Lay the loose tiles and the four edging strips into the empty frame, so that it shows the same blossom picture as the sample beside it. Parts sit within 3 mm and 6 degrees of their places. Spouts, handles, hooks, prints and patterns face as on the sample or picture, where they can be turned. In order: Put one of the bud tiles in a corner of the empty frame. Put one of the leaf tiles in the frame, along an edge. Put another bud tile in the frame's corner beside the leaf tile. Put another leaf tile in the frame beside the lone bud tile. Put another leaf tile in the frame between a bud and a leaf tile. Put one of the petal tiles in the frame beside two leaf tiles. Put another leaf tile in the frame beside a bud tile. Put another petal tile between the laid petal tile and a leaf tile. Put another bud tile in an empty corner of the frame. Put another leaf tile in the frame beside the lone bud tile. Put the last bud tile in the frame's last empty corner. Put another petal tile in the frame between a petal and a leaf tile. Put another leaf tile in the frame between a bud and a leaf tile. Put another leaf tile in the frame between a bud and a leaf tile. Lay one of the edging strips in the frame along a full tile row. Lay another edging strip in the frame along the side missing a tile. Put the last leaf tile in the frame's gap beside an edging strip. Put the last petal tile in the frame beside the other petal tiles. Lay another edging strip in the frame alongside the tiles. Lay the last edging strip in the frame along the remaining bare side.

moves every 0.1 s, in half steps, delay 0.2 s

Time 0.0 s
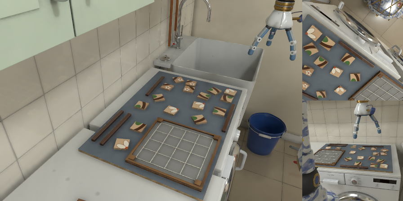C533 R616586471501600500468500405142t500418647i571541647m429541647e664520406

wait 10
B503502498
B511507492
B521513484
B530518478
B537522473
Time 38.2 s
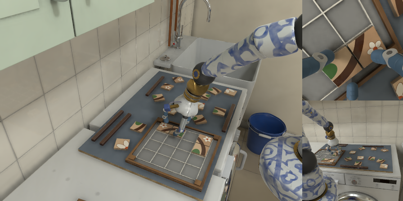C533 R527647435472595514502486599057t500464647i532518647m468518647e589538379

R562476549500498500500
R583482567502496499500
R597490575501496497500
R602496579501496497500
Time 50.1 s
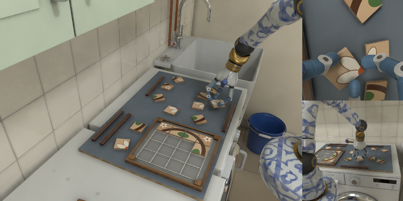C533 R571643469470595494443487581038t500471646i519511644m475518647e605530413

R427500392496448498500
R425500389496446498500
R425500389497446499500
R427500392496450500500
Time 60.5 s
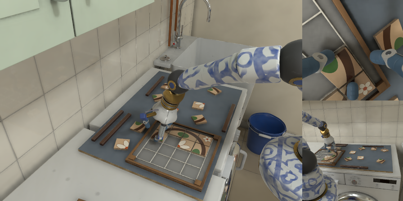C533 R509649429476595522501478597056t500463647i531518647m469518647e578552368

hold
Rm499500500
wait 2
R500494500
R500486500
R500478500
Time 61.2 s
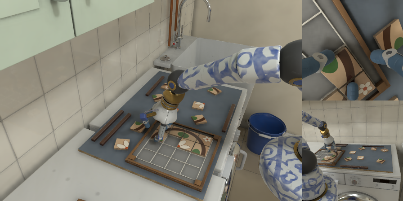C533 R509649429476595522501478597056t500464647i531518647m469518647e578552368

R497472499t500499500
R478474495498492501500
R452478487497484502500
R418482477494472501500
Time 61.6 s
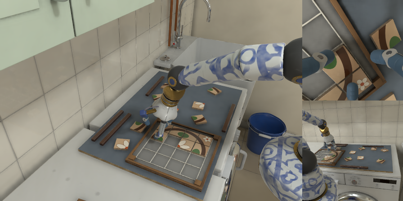C533 R508645429476595522501478597056t500464647i531518647m468518647e580550368

R395488470494464501500
R385502469494462501500
R391518470492464502500
R418534477492472502500
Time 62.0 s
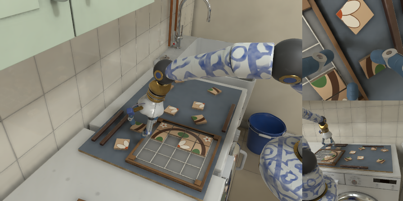C533 R493641424473595514484481597057t500463647i531518647m468518647e575554374

R447542486495480503500
R474530492
hold
hold
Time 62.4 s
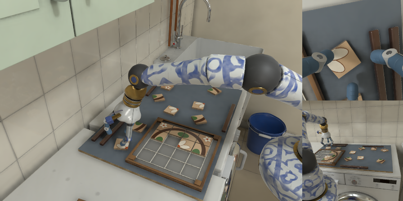C533 R475647419471596504464485592057t500463647i531518647m468518647e565567383

hold
R498506501
R499514503
R501514502
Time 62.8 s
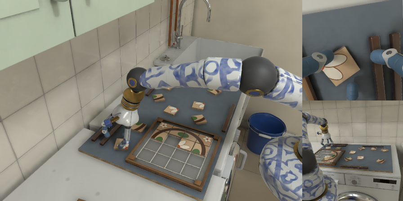C533 R474648419470595504463485592057t500463647i531518647m468518647e564568383

R501510502t500503500i497498500m503499500
R500506500t500509500i495497500m507496500e497508495
R500504500t500511500m509495500
R500502500t500506500i495497500m504497500
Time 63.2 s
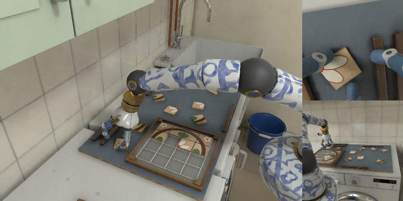C533 R474651419470595504463485592056t500463647i531518647m469518647e564569384

Rt500505500i495497500m505497500
Rt500504499i497498499m504497499
Rt500507498i494497498m508494497
Rt500507497
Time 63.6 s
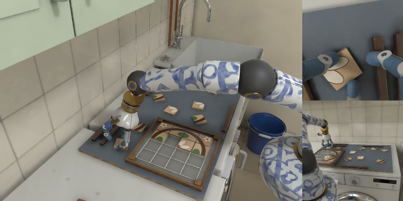C533 R474651419469595503463485592044t500470647i525514647m473517647e564570383

hold
hold
R500498500
R500492500
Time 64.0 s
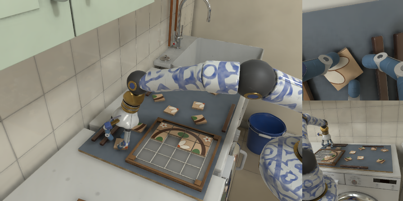C533 R474651419470595503463485592039t500471647i520512645m474518647e564570383

R500484500
R504478500
R522472501500504500500
R544468504502510499500
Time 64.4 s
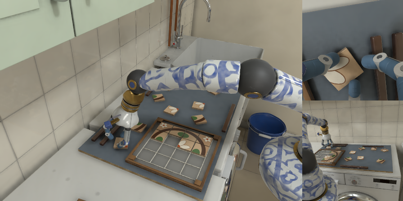C533 R474650420470595504463485592039t500471647i519511645m475518647e564569383

R576470505502518499500
R601478509504526500500
R618488510504530500500e566430446
R626496510504532500500
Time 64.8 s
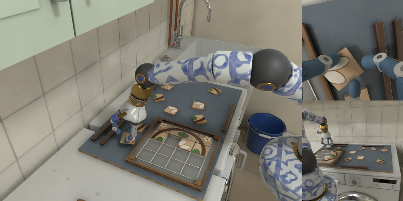C533 R483644420470595506470484594039t500471647i519511645m475518647e570559378

R618502510503530498500
R606508508503526498500
R576512505503518498500
R550512505503512498500
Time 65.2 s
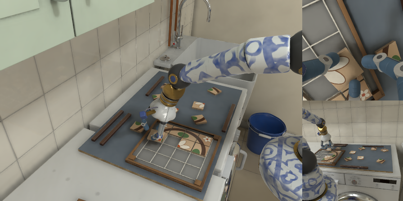C533 R508643422471595515491482598038t500471647i519511645m475518647e584545369

R525508503502508496500
hold
hold
hold
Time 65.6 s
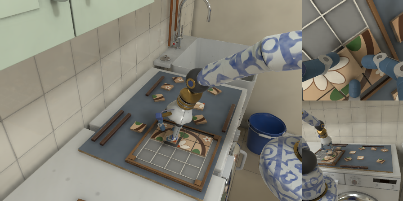C533 R520645423473594520500480598038t500471647i519511645m475518647e589542366

R500508500
R502516499502500499500
R502516499
R499512498
